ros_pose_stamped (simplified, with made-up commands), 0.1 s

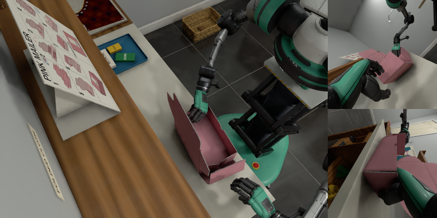R 467 -124 827, 69 -4 -72, 20 97 14, 4, tips 13 37 123, 21 55 123, 3 56 125, -13 59 121, -27 60 109. L 504 246 898, 27 -65 -71, 11 75 -65, 52, tips 15 -14 124, 22 -81 125, 4 -80 126, -13 -81 122, -28 -83 109. Base. Camera 876 307 1884, -27 -43 -86, -86 52 1
right_pose: {position: {x: 0.4674, y: -0.1243, z: 0.8271}, orientation: {x: 0.120, y: 0.920, z: 0.025, w: 0.371}}
right_gripper: {position: 0.0039}
right_thumb: {thumb_x: 0.0131, thumb_y: 0.0366, thumb_z: 0.1229}
right_index: {index_x: 0.0205, index_y: 0.0545, index_z: 0.1226}
right_middle: {middle_x: 0.0032, middle_y: 0.0564, middle_z: 0.1248}
right_ring: {ring_x: -0.0127, ring_y: 0.0592, ring_z: 0.1207}
right_little: {little_x: -0.0273, little_y: 0.0604, little_z: 0.1094}
left_pose: {position: {x: 0.5041, y: 0.2462, z: 0.8984}, orientation: {x: 0.005, y: 0.924, z: -0.352, w: 0.147}}
left_gripper: {position: 0.0519}
left_thumb: {thumb_x: 0.0149, thumb_y: -0.0135, thumb_z: 0.1243}
left_index: {index_x: 0.0215, index_y: -0.0805, index_z: 0.1250}
left_middle: {middle_x: 0.0045, middle_y: -0.0802, middle_z: 0.1257}
left_ring: {ring_x: -0.0130, ring_y: -0.0811, ring_z: 0.1215}
left_little: {little_x: -0.0276, little_y: -0.0830, little_z: 0.1093}
base: {forward: 0.0000, left: 0.0000, turn_left: 0.000}

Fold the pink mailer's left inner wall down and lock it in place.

right_pose: {position: {x: 0.4697, y: -0.1246, z: 0.8229}, orientation: {x: 0.120, y: 0.915, z: 0.026, w: 0.384}}
right_gripper: {position: 0.0000}
right_thumb: {thumb_x: 0.0186, thumb_y: 0.0651, thumb_z: 0.1087}
right_index: {index_x: 0.0203, index_y: 0.0460, index_z: 0.1190}
right_middle: {middle_x: 0.0041, middle_y: 0.0471, middle_z: 0.1205}
right_ring: {ring_x: -0.0125, ring_y: 0.0575, ring_z: 0.1203}
right_little: {little_x: -0.0272, little_y: 0.0586, little_z: 0.1088}
left_pose: {position: {x: 0.5029, y: 0.2356, z: 0.8911}, orientation: {x: 0.001, y: 0.923, z: -0.355, w: 0.151}}
left_gripper: {position: 0.0517}
left_thumb: {thumb_x: 0.0149, thumb_y: -0.0142, thumb_z: 0.1243}
left_middle: {middle_x: 0.0045, middle_y: -0.0802, middle_z: 0.1258}
left_ring: {ring_x: -0.0130, ring_y: -0.0813, ring_z: 0.1215}
left_little: {little_x: -0.0276, little_y: -0.0832, little_z: 0.1093}
base: {forward: -0.0001, left: 0.0000, turn_left: 0.000}
